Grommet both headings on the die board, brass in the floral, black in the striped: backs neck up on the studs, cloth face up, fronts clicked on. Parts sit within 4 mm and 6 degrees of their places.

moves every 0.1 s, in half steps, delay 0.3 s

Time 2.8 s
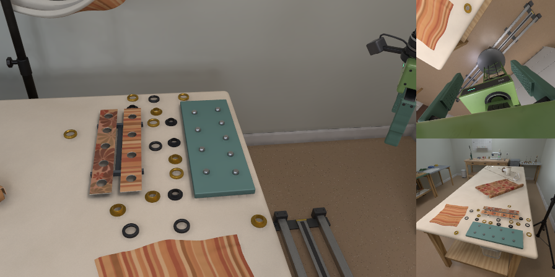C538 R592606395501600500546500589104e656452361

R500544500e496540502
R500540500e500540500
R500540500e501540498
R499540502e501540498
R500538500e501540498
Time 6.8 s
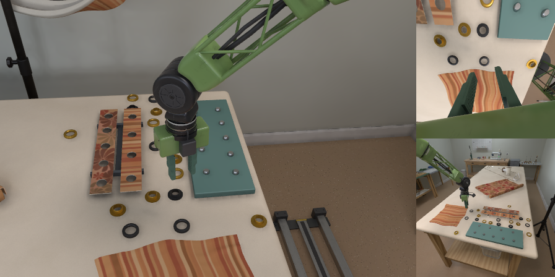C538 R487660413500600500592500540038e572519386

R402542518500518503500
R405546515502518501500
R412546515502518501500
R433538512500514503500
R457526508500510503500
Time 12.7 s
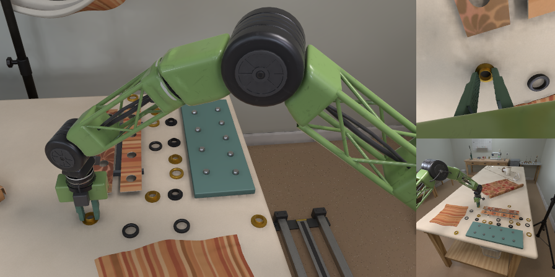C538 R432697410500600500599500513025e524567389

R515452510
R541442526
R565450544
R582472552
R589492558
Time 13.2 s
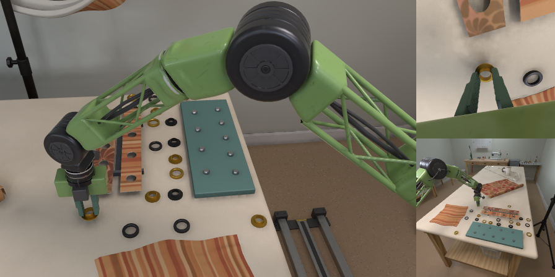C538 R433691411500600500599500513025e527564389

R594496559
R592498561
R592500561
R591500560
R592498558
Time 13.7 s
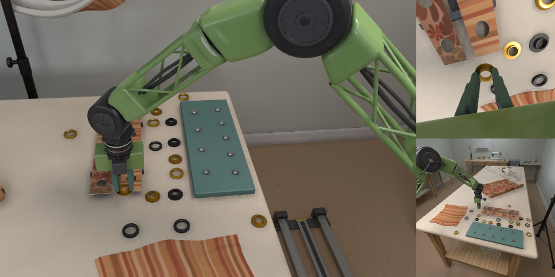C538 R455684425499600500599501513025e541548397

R592498561
R592500561
R591500560
R592500558
R594500559
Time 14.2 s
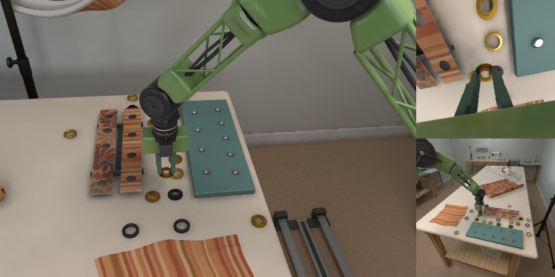C538 R481684442499600500599501513025e555539407

R592500561
R591502560
R589502558
R576506550
R553512533
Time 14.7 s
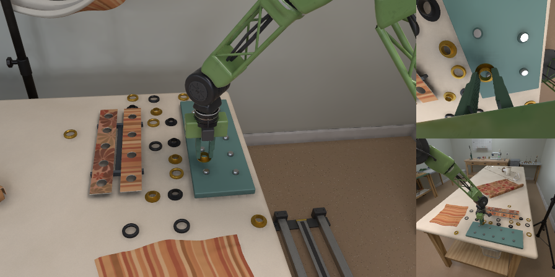C538 R506684459499600500599501513025e569532418

R529514519
R512514507
R502510501
R498506499
hold
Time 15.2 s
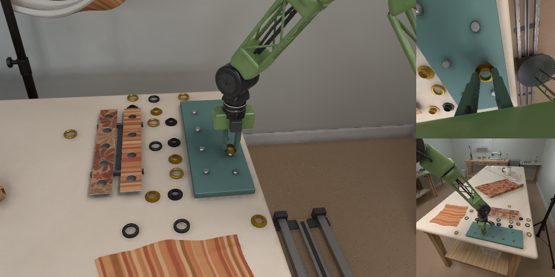C538 R524686470500600500599500513025e578530426

hold
hold
R500506500
R500512500
R499514502
R500512500
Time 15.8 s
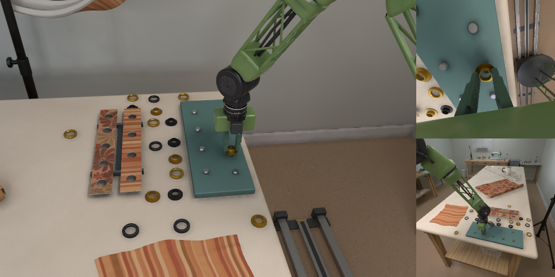C538 R524688470500600500599500513025e577531427

R500512500
R500512500
R500508500
hold
hold
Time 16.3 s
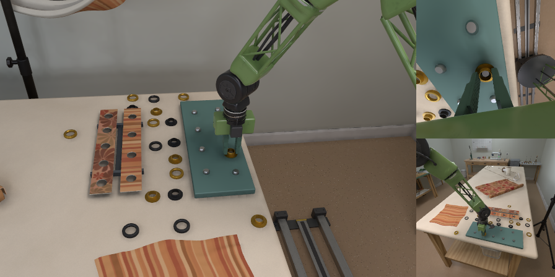C538 R524691470500600500599500513025e576533429

R500500500500500500513
hold
R500498500
R500492500
R497482497
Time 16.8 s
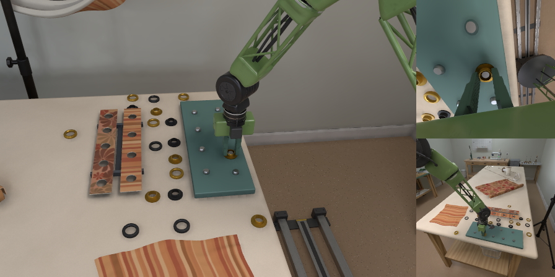C538 R524692470500600500599500513028e575533429

R491472492
R469470472
R448476449
R437488438
R433496437
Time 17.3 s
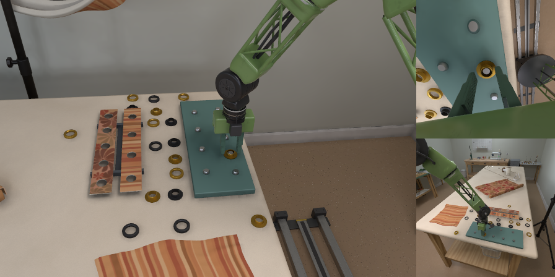C538 R523688469500600500599500513038e576531427

R430500434
R430502431
R431500433
R430500434
R433506437
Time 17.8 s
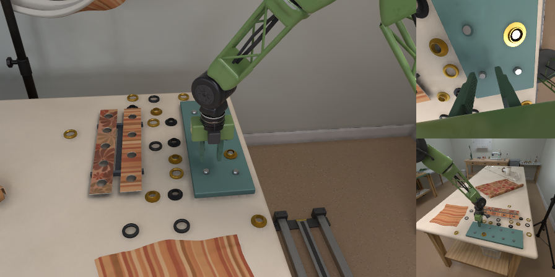C538 R506685453500600500599500513038e568531415

R439514442
R458520460
R475522477
R491518492
R497514497
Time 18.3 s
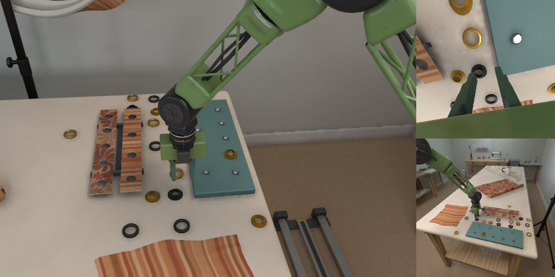C538 R488686435500600500599500513038e557536404

R500508500
R500504500
hold
hold
hold
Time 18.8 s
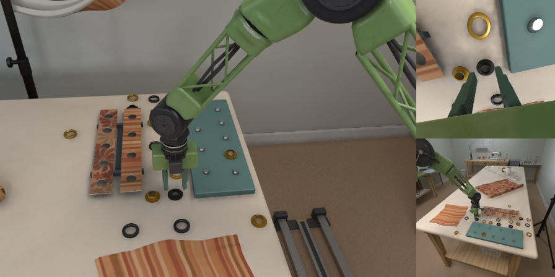C538 R484691432500600500599500513038e553539403

R500510500
R501518498
R500522500
R500520500
R500516500
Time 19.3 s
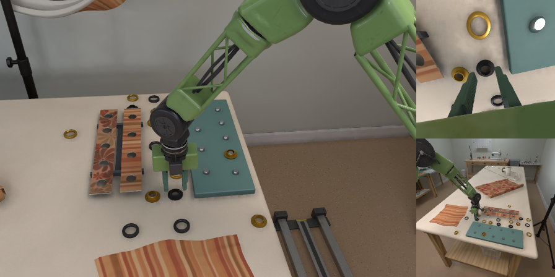C538 R484692432500600500599500513038e552539403

R500512500
R500506500
hold
hold
hold
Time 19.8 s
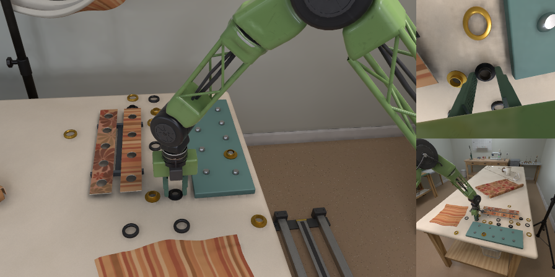C538 R484697432500600500599500513038e550542404

R500500500498500499480
hold
R500500500500500500500
R500500500
hold
hold
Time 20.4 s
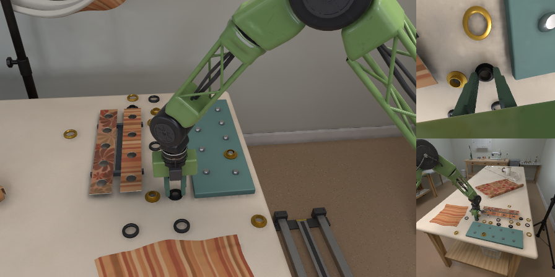C538 R484697432500600499599500513026e550542405

R500492500500500500490
R500478500
R508458506500496500500
R522444518500490500500
R540448533500486500500
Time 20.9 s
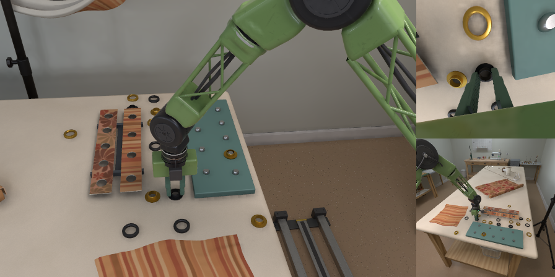C538 R484696432500600500599500513025e550542405

R557468547500482500500
R565488556500478500500
R566498558500478500500
R556506549500482500500
R538512532500488497500
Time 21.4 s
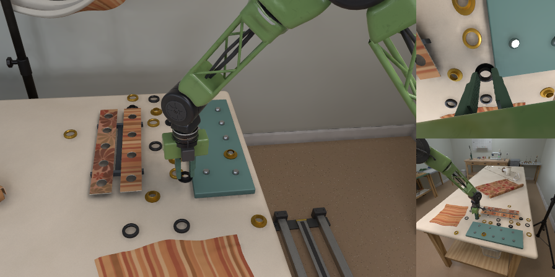C538 R493684439500600500597500523025e561533406

R520514517501492498500
R506514505
R502510501
R500506500
hold
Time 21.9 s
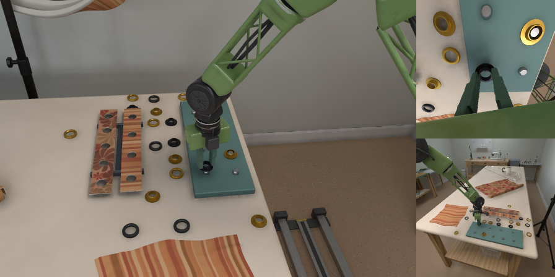C538 R505686450500600500593500538025e567532414

hold
hold
R500506500
R500512500
R500514500
R500514500
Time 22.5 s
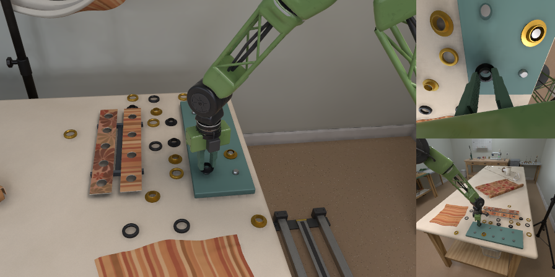C538 R506688450500600500593500538025e566532414

R500514500
R500512500
R500506500
hold
hold
